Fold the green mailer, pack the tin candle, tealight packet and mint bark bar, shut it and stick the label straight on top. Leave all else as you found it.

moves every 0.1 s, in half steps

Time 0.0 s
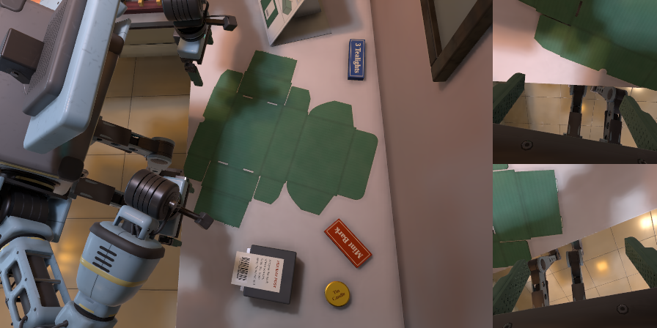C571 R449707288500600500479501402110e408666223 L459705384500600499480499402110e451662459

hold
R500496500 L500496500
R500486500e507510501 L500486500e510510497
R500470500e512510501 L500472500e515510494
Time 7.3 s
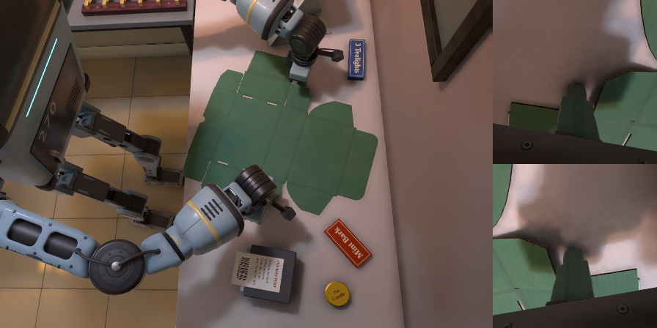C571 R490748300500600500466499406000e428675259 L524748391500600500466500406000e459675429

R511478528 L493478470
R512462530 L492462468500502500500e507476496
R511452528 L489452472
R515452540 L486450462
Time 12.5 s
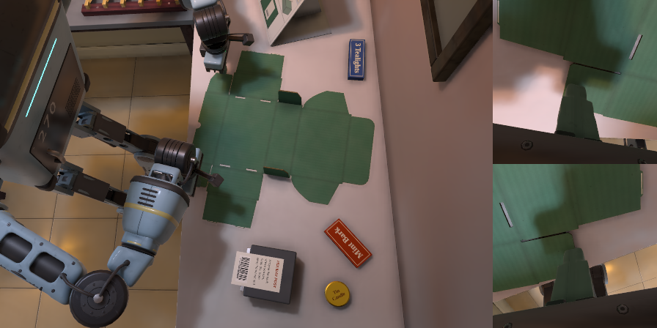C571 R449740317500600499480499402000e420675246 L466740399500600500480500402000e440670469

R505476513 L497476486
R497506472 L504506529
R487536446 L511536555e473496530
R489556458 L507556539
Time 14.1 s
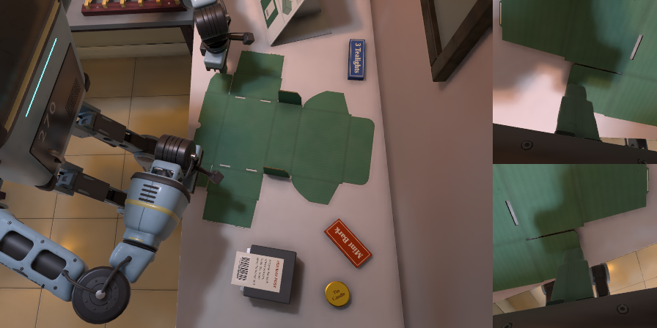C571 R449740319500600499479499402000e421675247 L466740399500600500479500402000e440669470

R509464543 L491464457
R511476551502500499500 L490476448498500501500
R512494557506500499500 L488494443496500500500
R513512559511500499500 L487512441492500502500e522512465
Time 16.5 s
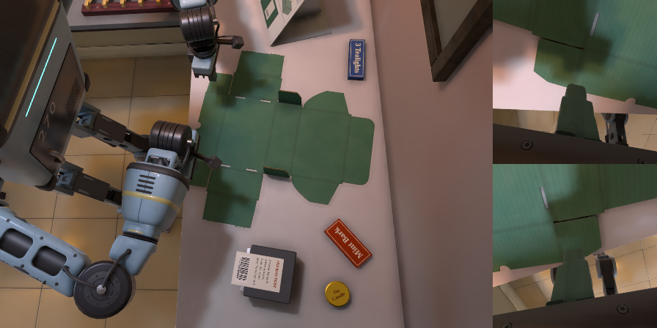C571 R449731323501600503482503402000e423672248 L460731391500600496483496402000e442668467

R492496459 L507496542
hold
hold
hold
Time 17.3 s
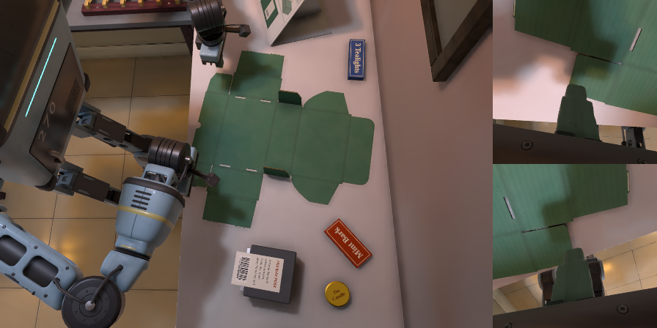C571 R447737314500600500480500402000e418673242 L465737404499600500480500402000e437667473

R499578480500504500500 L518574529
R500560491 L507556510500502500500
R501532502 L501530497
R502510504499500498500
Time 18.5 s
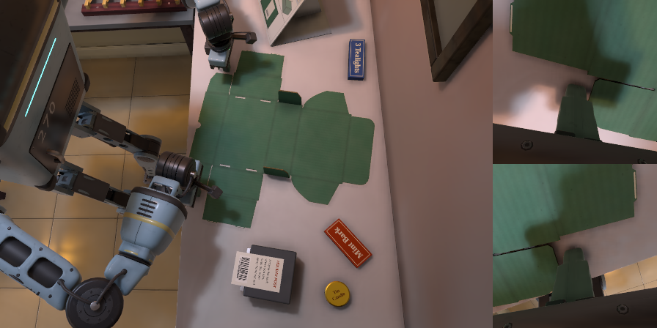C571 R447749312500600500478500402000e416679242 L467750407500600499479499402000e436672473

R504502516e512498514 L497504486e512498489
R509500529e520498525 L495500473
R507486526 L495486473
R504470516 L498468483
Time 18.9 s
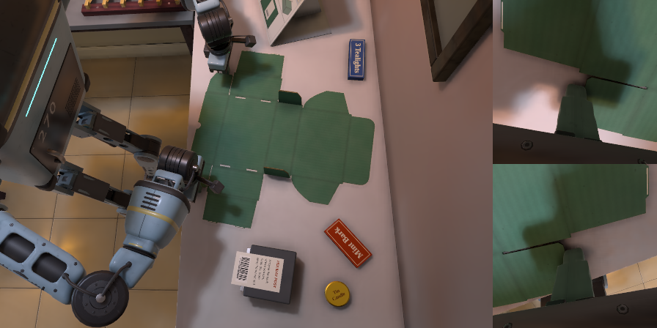C571 R448749314499600498478498402000e419679245 L467749404500600501479501402000e438671471

R505456522 L496456475
R507454530 L493456470
R508458536 L492460464
R507468535 L493470465
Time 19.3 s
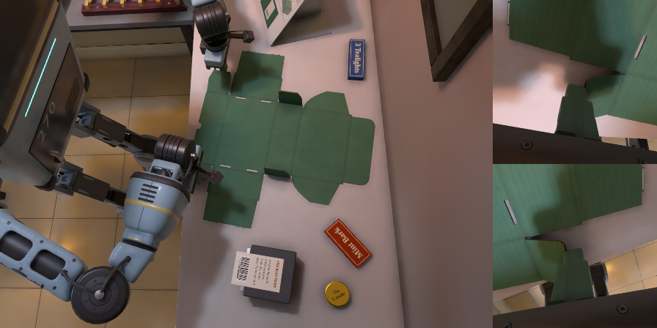C571 R449739318500600498478498402000e421675248 L466739400500600501479501402000e440669470

R500500496 L500500504
R490532456 L509534543
R489552454e469516464 L510554544
R494556476e483518486 L503556523
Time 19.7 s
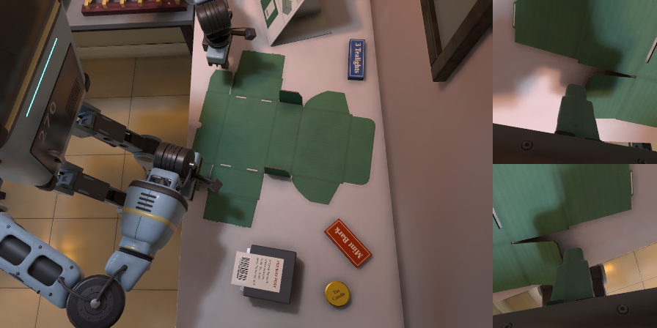C571 R448744313500600499478499402000e418676243 L467744405499600500479500402000e437670473

R498538492 L500538509
R499512498
hold
L500500500
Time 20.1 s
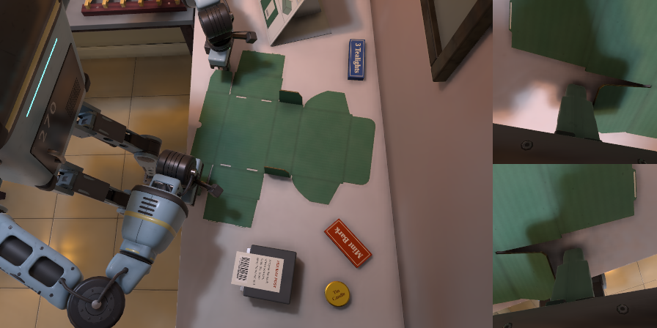C571 R448748312500600499478500402000e417678243 L467749406500600500479499402000e436671473

R501500502 L499500498
R506492515 L500492487
R509482529 L499482473
R511464533 L497464470e518488483
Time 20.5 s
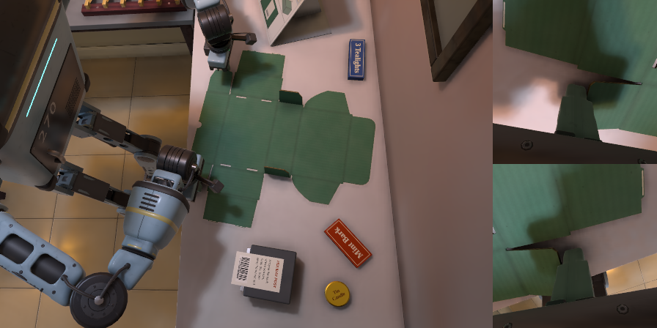C571 R449746315500600499478499402000e419678245 L467747404500600500479500402000e438671471

R508450532 L495450469
R510450540 L492450459
R511460546 L492458455
R514472556503500501500 L489472445498500501500
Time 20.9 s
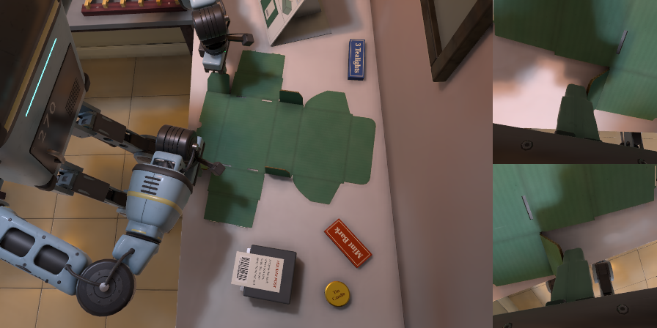C571 R451736324500600499478499402000e424674251 L466736395500600500479500402000e442669467

R514490565504502500500 L486490435496500500500
R514516565510502497500e516514542 L485516433489500501500
R514538560518500495500e504526529 L487536439484500504500
R510552549520498496500 L490550451480500504500
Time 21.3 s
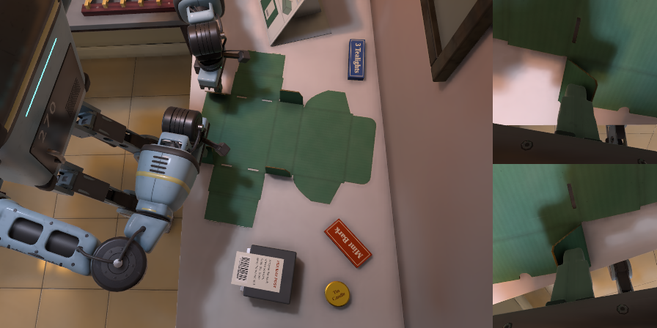C571 R454739338502600507478507403000e428677261 L463739382498600493479492403000e447673459

R507554535520500496500 L492554464480500504500e494528497
R502540517512500496500 L494542480486500503500
R500524504 L497522495
R498510496502498499500 L496508497500498500500
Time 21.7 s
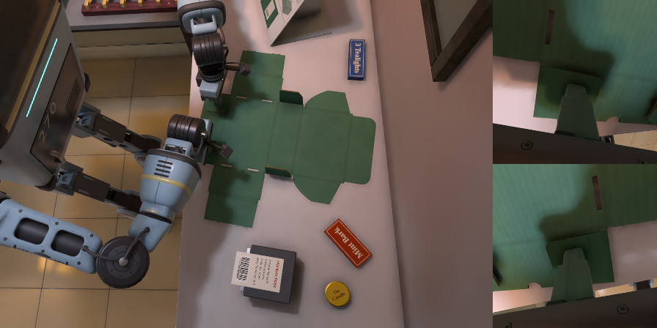C571 R455747343504599516478517404000e425684261 L462747376496598482479482404000e446678459

R494504492 L491504496
R493504490500496500500 L489502492500498500500
R494504489 L489502492500496500500
R493504490498496501500 L489502492500496500500
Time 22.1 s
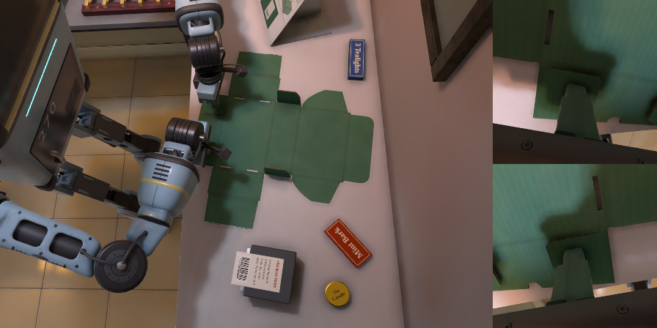C571 R454747341504598517481517403000e425684259 L460747375497598483481482403000e446679458

R493504490 L489502492500496500500
R492504489500496500500 L489502492
R493498488 L490496494501498502500
R493470479494498501500 L497466511504498500500
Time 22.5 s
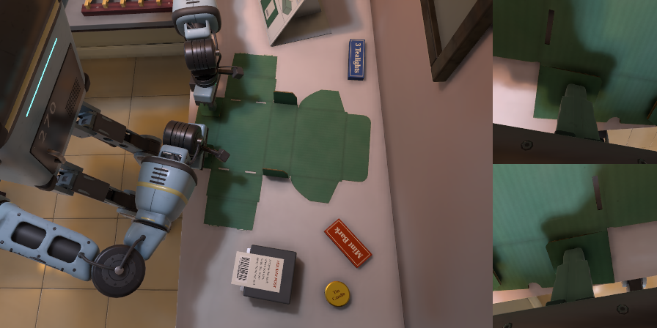C571 R452747339503598517483517403000e424683257 L457747374497598483483483403000e446679457

R494436467488500502500 L504434529511498499500
R491428450486500503500e505446472 L509430550514500497500
R489442433484500504500e495450462 L509444568515500499500
R486464419484500504500e484462454 L512464582517500498500
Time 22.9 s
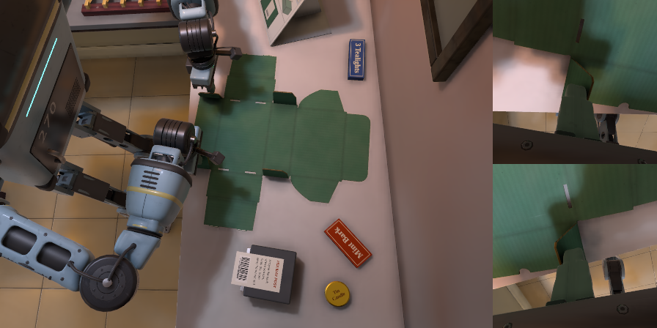C571 R450733328501600507483507402000e424674251 L459734384499600492484492402000e445671463

R486482419486500503500 L515482583517500498500
R490496448490500503500 L510494552
R498498483 L504498516
L501502502
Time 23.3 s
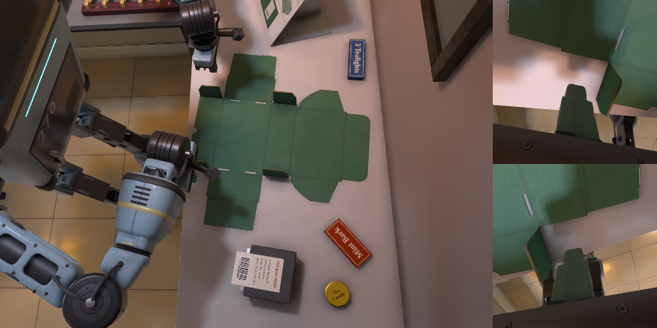C571 R448731317500600500483500401000e421670244 L460731395500600499484499401000e441668469

hold
hold
hold
R518502465 L529500528
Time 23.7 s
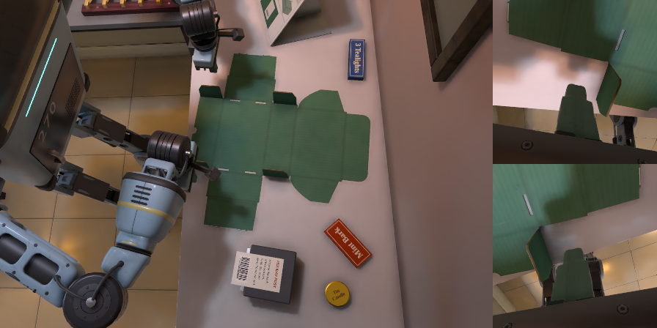C571 R449731316500600500484500401000e421670244 L461732396499600499484499401000e441668469

R536502431 L554502555
R541502416 L565502565e479482525
R542504418 L564504563e484482520
R542510421 L565510563
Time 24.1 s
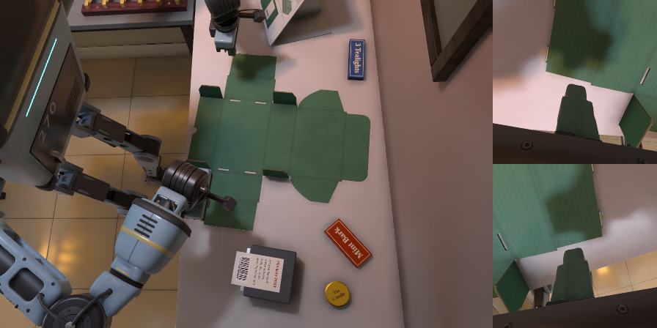C571 R458732298500600500483500401000e414668236 L476732410500600499484499401000e437664474

R541518424 L562522560
R538534432 L558536553
R534548441 L551548545
R525562462497498499500e497518504 L535560527
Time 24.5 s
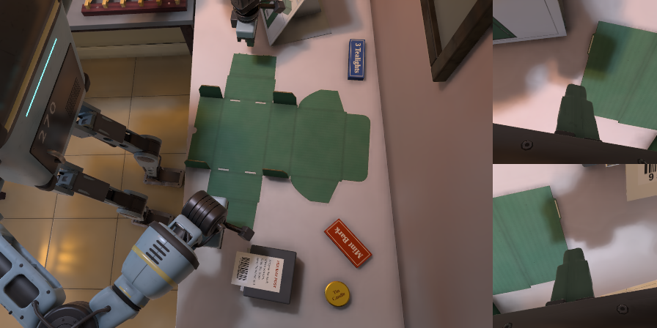C571 R466740284500600500483500401000e410670232 L488741421500600499484499401000e436666474

R513564482e503520510 L517564511
R505548497500500500500 L505550502
R501528502 L498530496
R501512502 L499512498
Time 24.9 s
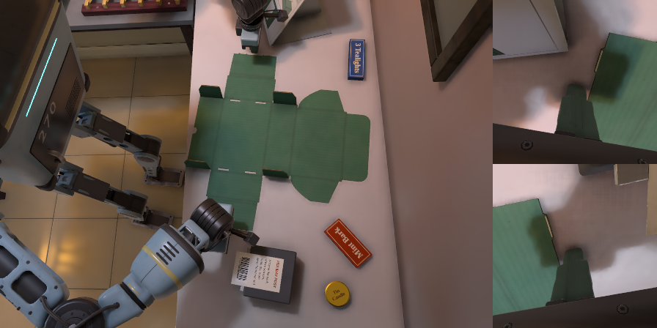C571 R468749283500600500484500401000e411674234 L489750421500600500484500401000e437670472

hold
L499506498501500502500
hold
hold
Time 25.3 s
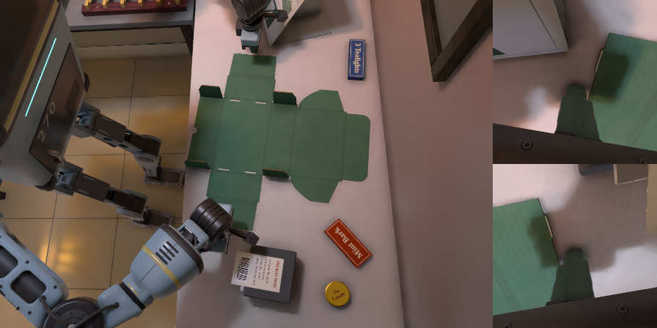C571 R468749283500600500484500401000e411674234 L489750421500600500484500401000e437670472

R504504516 L499504485
R506500528 L498500471
R505484527 L499484473
R504464516 L499466482
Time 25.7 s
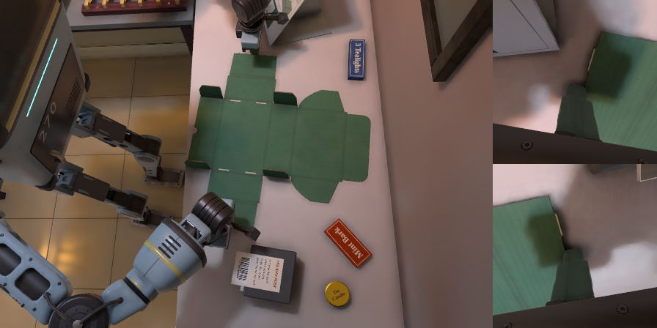C571 R468747286499600498483498401000e412674236 L489748419500600501484501401000e438670471

R504448525 L496448475
R504446532 L493444465e508478498
R507448542 L493450458e513480491
R507462539 L493462461
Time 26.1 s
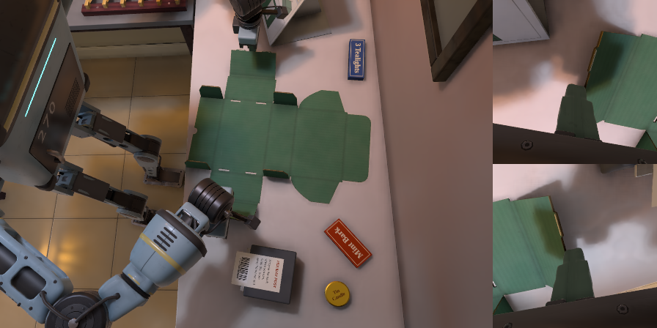C571 R469736291500600498484498401000e415670237 L488736413500600501484501401000e440666470

R500498496 L500498504
R489538449e470508469 L507540551
R490562451 L506564549
R495566478 L503566523
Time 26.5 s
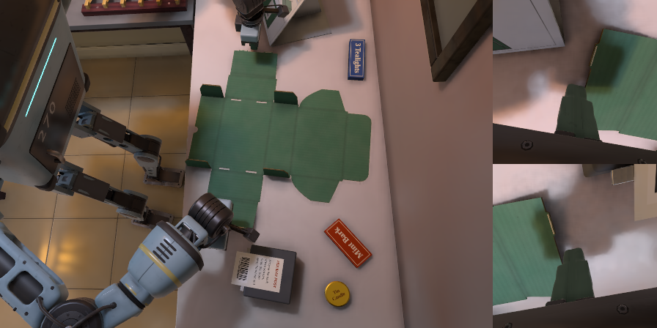C571 R468744284500600500484500401000e412671234 L489745421500600500484500401000e438668472

R499544494 L501544506
R501514497 L501514502
hold
hold
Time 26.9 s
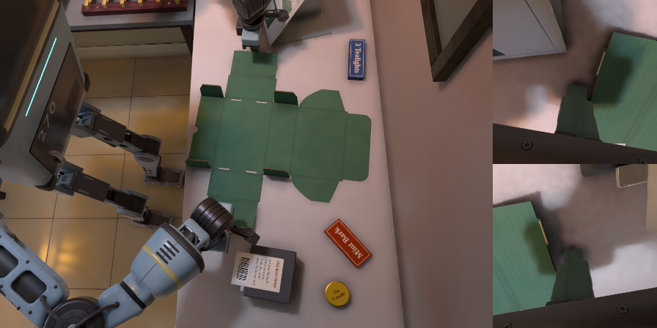C571 R468748283500600500484500401000e411674234 L489749421500600500484500401000e438670472

R504494516 L501492488
R509484529 L503484476
R508466532 L501466472
R506452528 L497452472
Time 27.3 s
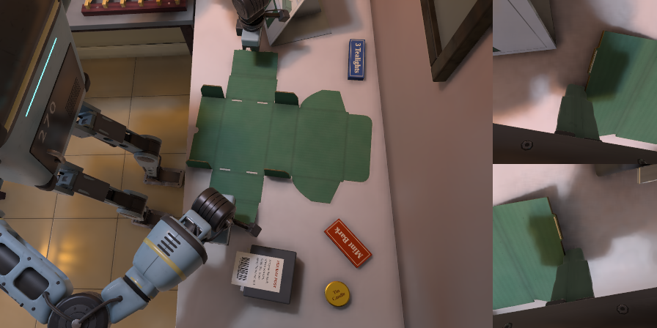C571 R469743288500600499483499401000e413673236 L490743417500600501484501401000e439669471

R506450537502500499500 L494448463
R506456545e524478519 L494456455e516484487
R508464553 L493464449e522486481
R511474558 L492474443
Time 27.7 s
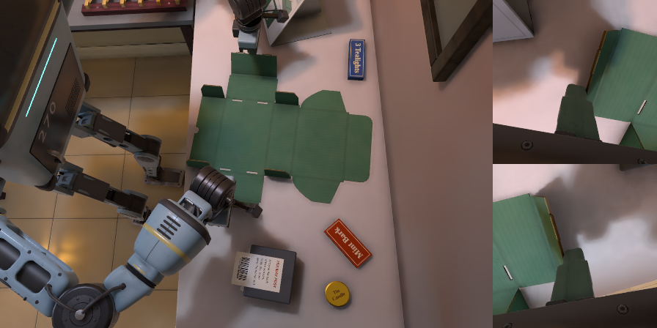C571 R471734298500600499483499401000e418669240 L488734408500600500484500401000e442666468

R512494564 L488494436
R511510567 L488510431
R511528562 L489528438
R509540554 L491540446
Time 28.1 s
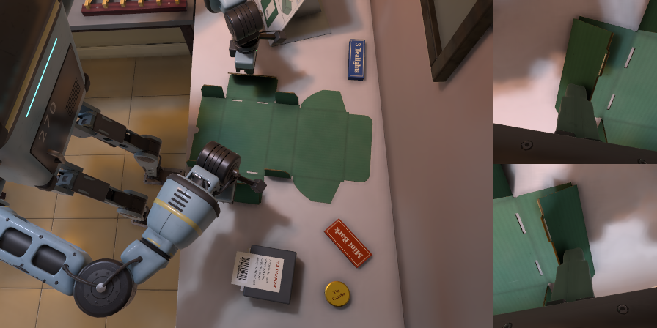C571 R473737312500600499483499401000e424671250 L486737394500600500484500401000e448669460

R506548540e514520538 L492548459
R503550528 L494550472
R503536514 L497536486
R500524504 L500522496
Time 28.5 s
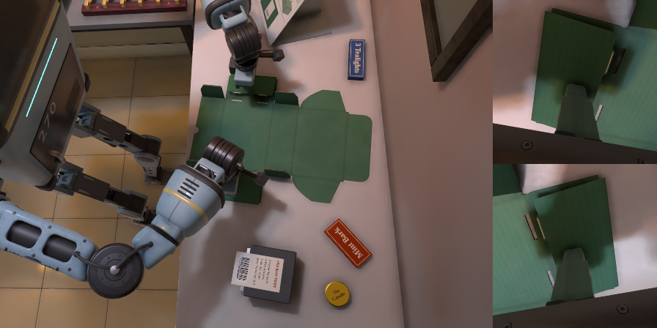C571 R474745317500600500483500401000e427676257 L485746389500600500484500401000e450674454

L502510499
R500500496 L499500503
R498466483 L502464517
R496432468 L506432533e492460532
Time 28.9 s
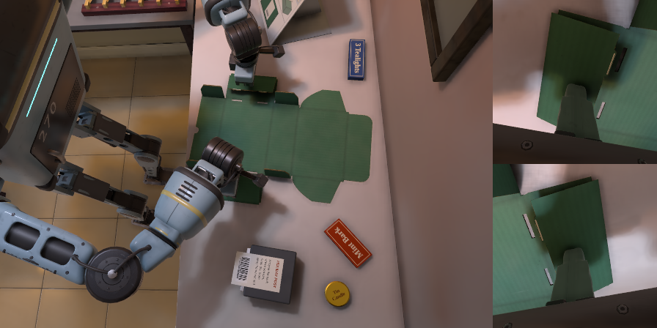C571 R474741314500600500483500401000e426675255 L485741391500600500484500401000e449673456

R491424450 L510426552
R487438434 L511438567
R487458421 L514458581
R486472419e463476440 L514472581
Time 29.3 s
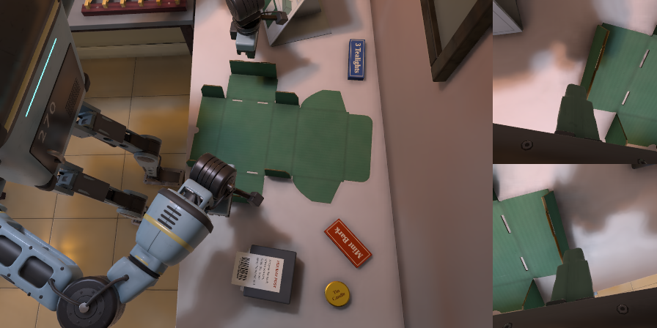C571 R471729299500600500483500401000e421667243 L488729406500600500484500401000e444665466

R490488448 L508488553
hold
R500500500
hold
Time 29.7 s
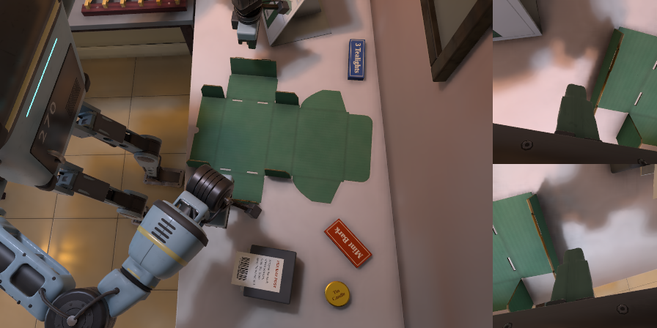C571 R470728295500600500483500401000e417665238 L489728410500600500484500401000e441664470

R500500500 L500500500
R504526503 L501526493
R507566510 L502566483
R509590516 L503590476e515532474
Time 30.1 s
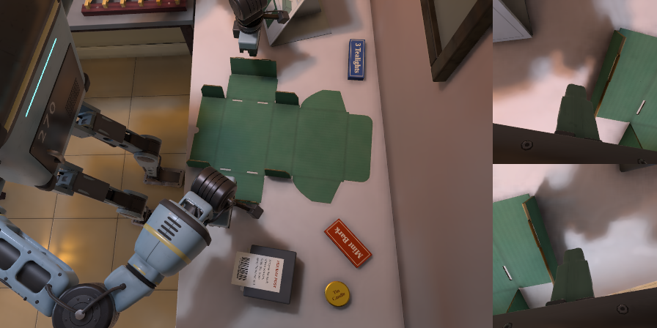C571 R471737296500600500483499401000e418669240 L489738408499600500484500401000e442667468

R509586520 L499588473
R504564520 L498564479
R500538513 L497538486
R503518514 L497516486
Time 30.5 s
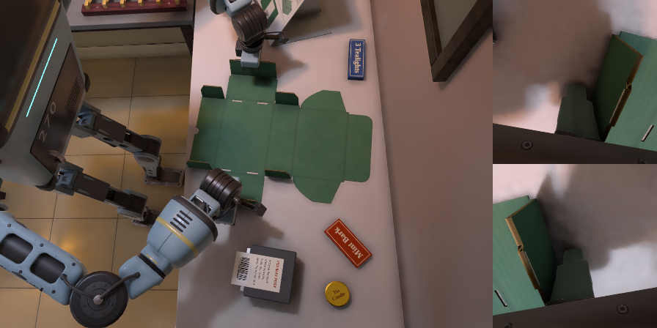C571 R472749300500600499483499401000e419677245 L489750404500600500484500401000e445673463

R503506523 L495506478
R504492525e512492514 L497492477
R502476517 L498476483
R503462514 L499462485
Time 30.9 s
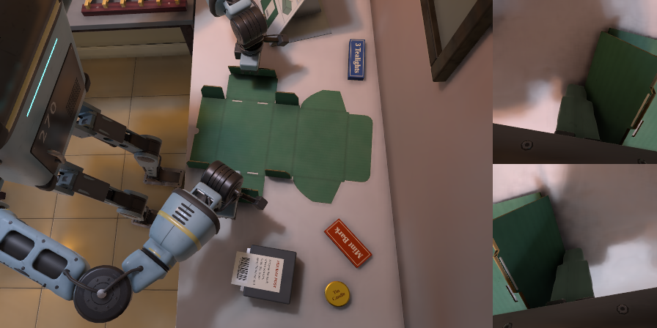C571 R473746303500600499483498401000e421675247 L488747401500600501484501401000e446673461

R503460519 L496458480
R504460525 L496460475
R504462529 L497464472
R498466505 L500466496
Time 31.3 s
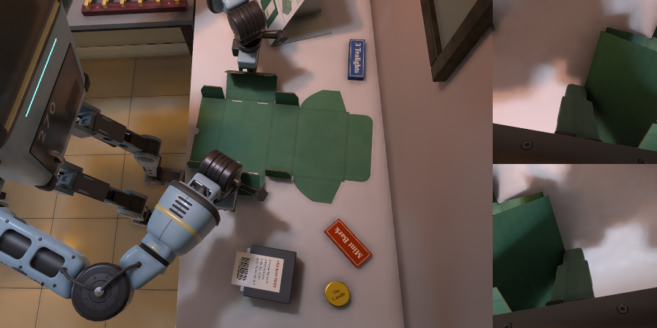C571 R473738306500600499484499401000e423672249 L488738398500600501484501401000e447670461

R494466467 L505466531
R494444460 L507442539e485466531
R498414488e497452481 L502412512e495458516
R500424504 L500424496e502468504
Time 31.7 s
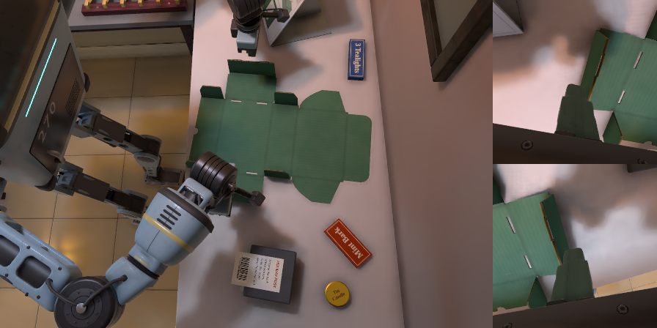C571 R472723301501600500483500401000e421665243 L489724403500600500484500401000e445664465

R502466504 L499468498
R501496502 L500496500
hold
hold
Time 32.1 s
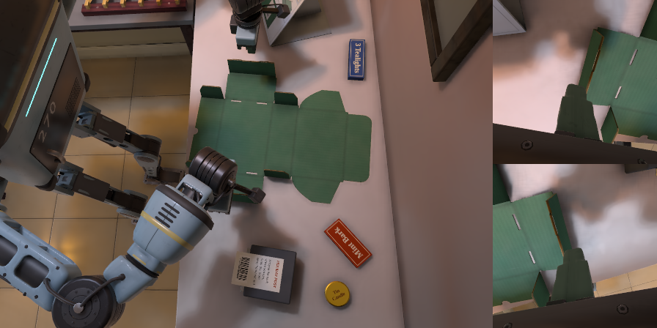C571 R472721302500600500483500401000e421663243 L489722403500600500484500401000e445662465

hold
R472502529498500488510 L527504470501500506510
R444504557496500475518 L555506441502500512518
R435504565497500472500 L564506429501500515500
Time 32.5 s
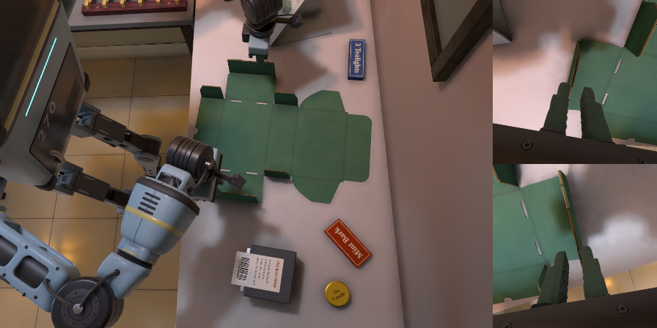C571 R465722309512599497483499401018e421664243 L496723394494600501484500401018e451663456

R435502565497500472510 L562504430501500515512
R437500564497498472500 L560504434502500512500
R439500560496498475509e521508534 L557506438501500511508
R447508553498500479500e524512544 L548512445501500511500
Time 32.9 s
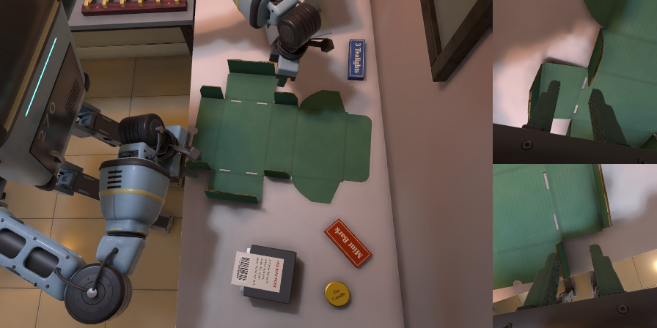C571 R451722323532595494484499401035e424666248 L510723380483599502484499401035e460664432

R458514548499500480500e523518547 L539522454502500508500
R467522540498500483497e520522546 L532532462502500508497
R493540522498500488500e507526530 L513548477
R518560504500500496493e496532509 L494564494500500500493
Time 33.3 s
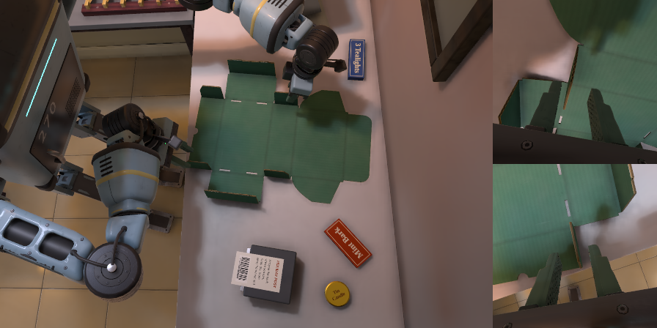C571 R447730329542590493484500401026e428670256 L515732373479598503484500401026e462667412

R524562498e491528500 L490564503
R520548496 L490550503
R512524498 L494524501
R504510498
